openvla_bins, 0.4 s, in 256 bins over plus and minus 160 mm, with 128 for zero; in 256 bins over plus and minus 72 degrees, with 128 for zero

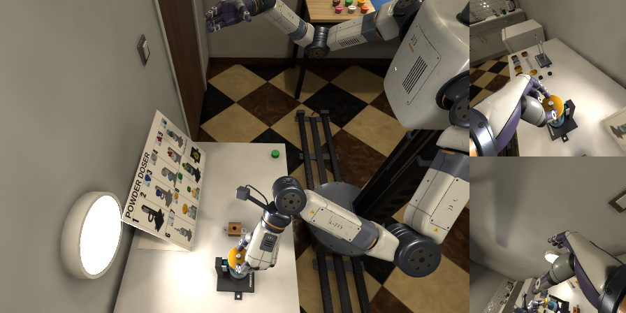R -19 -405 774, -6 75 -66, -100 -3 4, 96, tips 15 -12 123, 21 106 124, 4 106 125, -13 107 122, -28 104 102. L 14 260 682, -41 48 77, 14 -81 57, 16, tips 17 -25 124, 16 -69 124, 7 -44 74, -10 -40 65, -22 -39 59. Camera 1734, -2 -58 -81

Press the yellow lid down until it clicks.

128 128 128 128 128 128 255 128 128 128 128 128 128 128 128 128 128 128 128 128 128 128 130 107 112 128 128 129 81 128 132 128 128 124 128 128 128 129 128 128 128 128 128 128
